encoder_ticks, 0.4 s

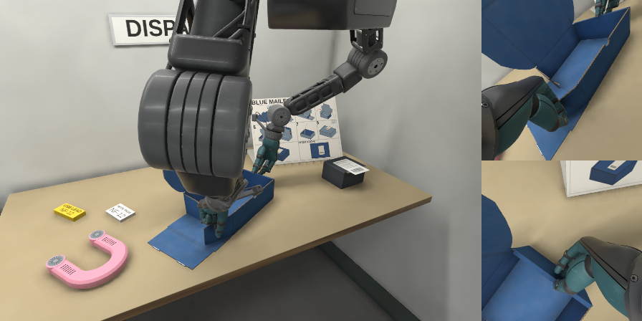R joints -6 42 -50 100 30 -49 130, 271 -135 79, 1 79 -62, 13 -61 -78, 13, tips 15 31 125, 24 58 125, 6 59 125, -10 41 66. L joints -29 43 -44 105 -30 -30 58, 177 184 59, -4 3 -100, -91 41 5, 0, tips 15 -39 124, 17 -50 125, 7 -43 68, -10 -41 60. Torso joints 624. Base. Camera -262 647 577, 55 -72 -43, -79 -61 0
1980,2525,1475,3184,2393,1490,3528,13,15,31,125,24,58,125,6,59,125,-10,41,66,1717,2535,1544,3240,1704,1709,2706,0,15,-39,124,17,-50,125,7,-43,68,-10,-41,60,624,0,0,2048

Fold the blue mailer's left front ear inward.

1979,2518,1471,3174,2379,1484,3533,0,17,59,115,23,58,126,6,58,125,-10,41,66,1801,2442,1538,3215,1792,1564,2706,0,15,-43,123,18,-48,124,7,-44,68,-10,-41,61,624,0,0,2048
